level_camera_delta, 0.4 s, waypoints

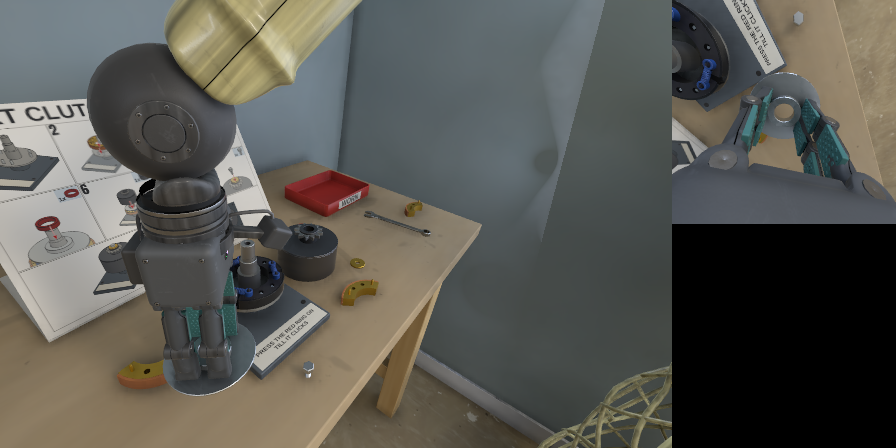R -107 285 223, 1 100 1, 13 1 -99, 40. Camera 375, 5 50 86, 100 -10 0

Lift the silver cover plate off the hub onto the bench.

R498552467499500501495
